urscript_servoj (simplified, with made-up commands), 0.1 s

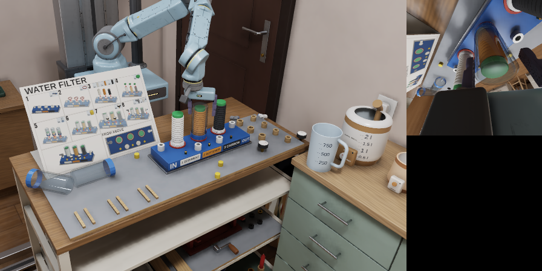R joints -52 57 -68 107 41 75 157, 545 87 960, -1 1 -100, 63 78 0, 72. Torso joints 568. Base. Camera 1547 -616 1584, -69 52 -51, 58 81 5
servoj([-0.9122, 1.0021, -1.1838, 1.8680, 0.7095, 1.3003, 2.7443])
rq_move(1)
set_torso([0.568])
set_base([0.000, 0.000, 0.0000])

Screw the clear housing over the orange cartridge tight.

servoj([-0.8464, 0.9464, -1.0879, 1.8378, 0.6434, 1.2237, 2.4602])
set_base([0.000, 0.000, -0.0001])
